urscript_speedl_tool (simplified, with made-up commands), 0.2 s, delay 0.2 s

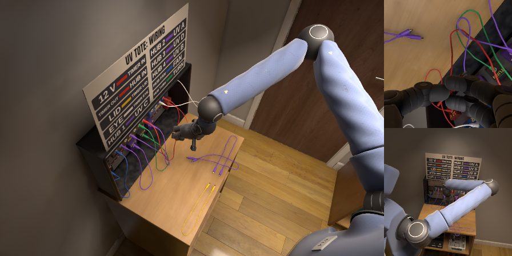R 23 950 679, -30 86 41, -95 -30 -7, 0, tips 0 -9 159, 15 5 159, -15 7 160. Base. Camera 1132, 5 79 61, 100 -7 0

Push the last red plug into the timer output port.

speedl(in_tool([-0.079, 0.117, 0.074, -0.36, -0.40, 1.17]), a=5)
rq_move(255)
set_thumb([0.000, 0.000, 0.000])
set_index([0.000, 0.000, 0.000])
set_middle([0.000, 0.000, 0.000])
set_base([0.000, 0.000, 0.00])
